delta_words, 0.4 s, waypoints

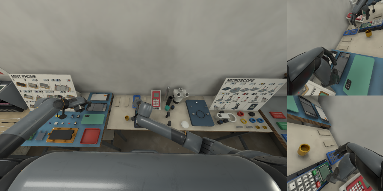R -39 680 336, 9 99 8, -51 -2 86, 68, tips 17 6 124, 28 91 125, 6 90 125, -13 40 66. L -411 617 310, 1 100 1, -58 1 -81, 2, tips 18 -33 108, 25 -60 109, 6 -44 75, -13 -40 67. Base. Camera 758, 0 83 56, 100 0 0

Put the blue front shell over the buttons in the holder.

R left 15 down 1 away 41 tipnear 2 ccw 24 tipleft 3 open 8t500494499i500502500m500503500r500500501 L right 0 open 1t500500500i500500500m500500499r500500500 B500500500
